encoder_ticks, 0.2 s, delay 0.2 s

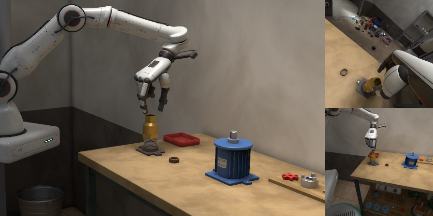R joints -40 40 66 -67 136 103, 533 301 178, 1 1 -100, -40 -92 -1, 34, tips 17 28 176, 22 104 178, 9 63 97, -14 59 85, -31 57 77. Torso joints 498. Base. Camera 1475 -1476 585, -44 87 -20, 89 46 2
1589,2501,2799,1283,3599,3215,34,17,28,176,22,104,178,9,63,97,-14,59,85,-31,57,77,498,0,0,2048

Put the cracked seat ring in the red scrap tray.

1630,2548,2792,1300,3453,3182,31,20,30,176,22,102,178,9,62,105,-14,58,92,-30,56,82,498,0,0,2048
